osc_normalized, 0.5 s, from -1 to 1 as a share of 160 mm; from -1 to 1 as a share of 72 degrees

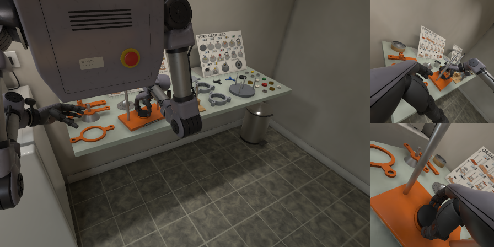R 352 -241 818, 1 0 -100, 91 42 1, 53, tips 15 11 124, 23 80 126, 5 78 125, -12 42 57, -28 39 53. L 226 74 951, -33 -84 -44, -94 34 6, 96, tips 15 12 123, 26 -105 124, 5 -106 125, -16 -106 122, -40 -102 103. Base. Camera -607 117 1479, 68 -44 -58, -51 -86 6

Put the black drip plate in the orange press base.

[0.000, 0.000, 0.000, 0.000, 0.000, -0.003, -0.19, -0.003, -0.053, 0.001, 0.001, 0.040, 0.001, 0.000, 0.035, 0.005, 0.000, 0.000, 0.000, 0.000, 0.000, 0.000, 0.000, 0.000, 0.000, 0.000, 0.000, 0.000, -1.00, 0.000, 0.000, 0.000, 0.000, 0.000, 0.000, 0.000, 0.000, 0.000, 0.000, 0.000, 0.000, 0.000, 0.000, 0.000, 0.000, 0.000, 0.000]
